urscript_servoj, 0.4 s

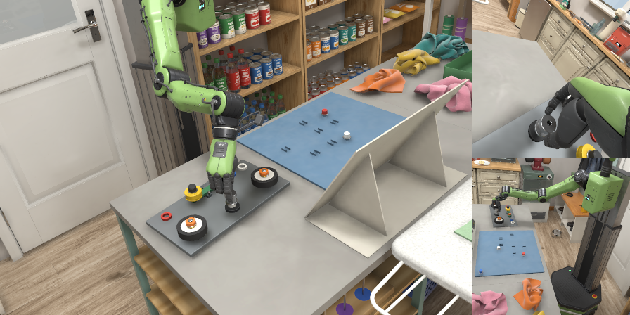R joints 35 39 60 -80 59, 546 -587 66, 0 0 -100, 22 -98 0, 19, tips 6 22 125, 23 67 126, 7 45 70, -10 41 63. Torso joints 697. Base. Camera 1098 -1326 760, -48 69 -54, 85 51 -12
servoj([0.6031, 0.6766, 1.0424, -1.3917, 1.0256])
rq_move(205)
set_thumb([0.006, 0.022, 0.125])
set_index([0.023, 0.067, 0.126])
set_middle([0.007, 0.045, 0.070])
set_ring([-0.010, 0.041, 0.063])
set_torso([0.697])
set_base([0.000, 0.000, 0.0000])

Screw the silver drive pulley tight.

rq_move(255)
set_thumb([0.004, 0.039, 0.123])
set_index([0.026, 0.051, 0.123])
set_middle([0.007, 0.045, 0.069])
set_base([0.000, 0.000, 0.0002])
